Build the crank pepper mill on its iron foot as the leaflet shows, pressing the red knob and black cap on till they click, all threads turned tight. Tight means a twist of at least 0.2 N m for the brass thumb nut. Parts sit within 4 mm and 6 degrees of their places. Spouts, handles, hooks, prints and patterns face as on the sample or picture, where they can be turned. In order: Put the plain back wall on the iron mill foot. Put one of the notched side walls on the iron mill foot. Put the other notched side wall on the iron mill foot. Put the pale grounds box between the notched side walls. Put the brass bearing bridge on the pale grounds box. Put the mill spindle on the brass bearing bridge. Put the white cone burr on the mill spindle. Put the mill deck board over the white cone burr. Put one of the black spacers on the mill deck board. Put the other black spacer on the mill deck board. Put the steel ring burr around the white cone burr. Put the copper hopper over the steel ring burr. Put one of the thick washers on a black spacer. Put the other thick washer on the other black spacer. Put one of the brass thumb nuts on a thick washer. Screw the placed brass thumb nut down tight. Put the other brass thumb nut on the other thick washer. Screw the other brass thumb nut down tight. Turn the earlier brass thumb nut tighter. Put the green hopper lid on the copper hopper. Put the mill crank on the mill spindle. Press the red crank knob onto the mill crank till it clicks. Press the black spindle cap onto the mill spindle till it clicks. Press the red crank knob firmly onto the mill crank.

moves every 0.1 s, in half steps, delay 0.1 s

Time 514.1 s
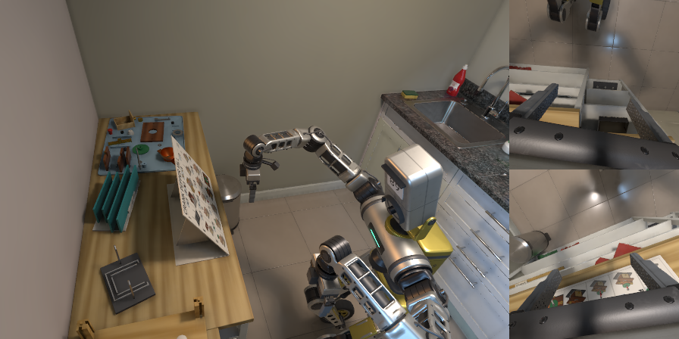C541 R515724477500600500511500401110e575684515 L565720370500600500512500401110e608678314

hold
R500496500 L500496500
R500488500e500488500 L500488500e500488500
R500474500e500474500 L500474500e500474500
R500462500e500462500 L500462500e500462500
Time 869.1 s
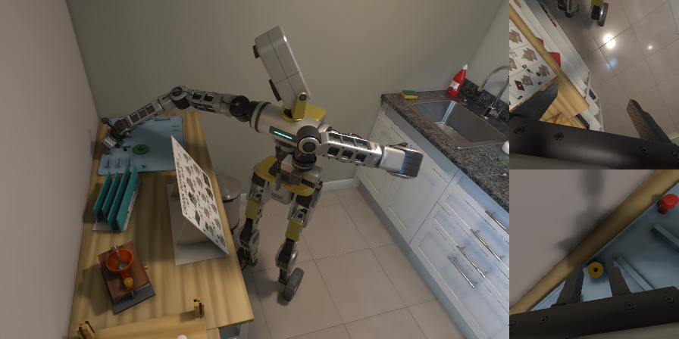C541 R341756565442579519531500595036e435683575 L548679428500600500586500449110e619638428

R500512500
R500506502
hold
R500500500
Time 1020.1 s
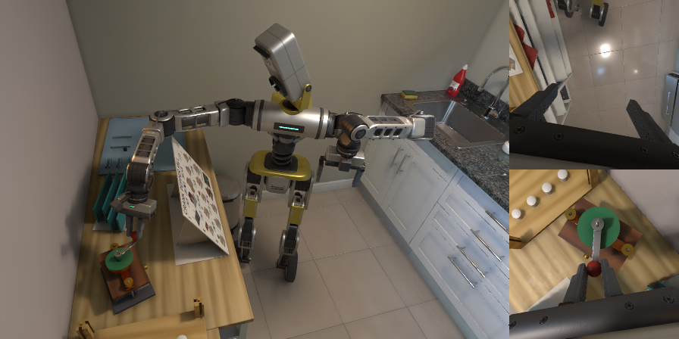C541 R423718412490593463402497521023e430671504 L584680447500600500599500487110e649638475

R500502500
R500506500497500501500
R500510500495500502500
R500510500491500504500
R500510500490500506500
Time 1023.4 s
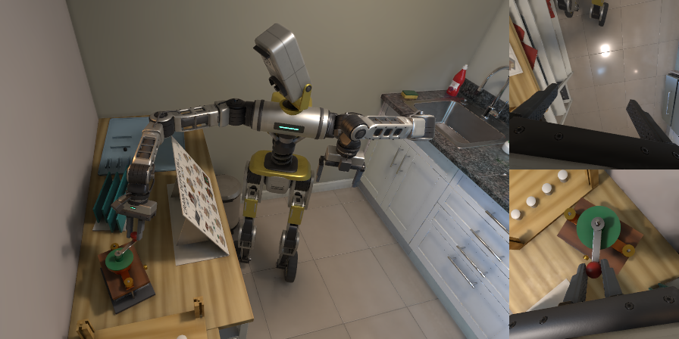C541 R423720412490593463402498520023e430672504 L584680447500600500599500487110e649637475

R501488498514500494500
R500492500507500495500
hold
R499498502500500500500
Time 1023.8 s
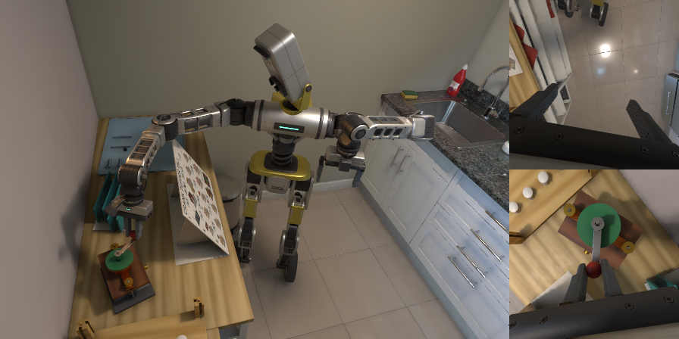C541 R423717411496596473402501520023e434670498 L584680447500600500599500487110e649637475

hold
R500500500502500501500
R498496499506500497500
R497492496513498493500
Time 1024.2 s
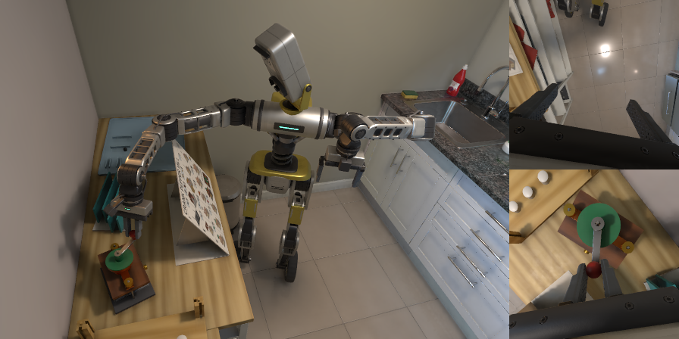C541 R422717411496597474402501520023e434670497 L584680447500600500599500487110e649637475

R498492495518498492500
R498492495518498492500
R498500499506498497500
R501506503494500503500
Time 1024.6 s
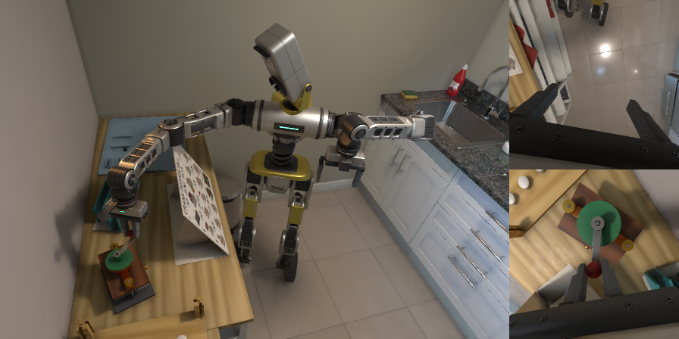C541 R422715410502599485402505519023e442669488 L584680447500600500599500487110e649637475

R500512504487500507500
R500512504486500506500
R503512504486500506500
R503510504486500506500
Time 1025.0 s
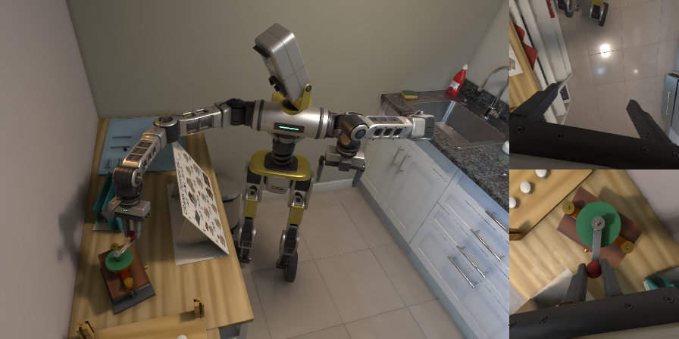C541 R422718411498597476402502519023e437670494 L584680447500600500599500487110e649638475

R501508503487500507500
R502506501488500505500
R502504501491500504500
R502504501492500502500
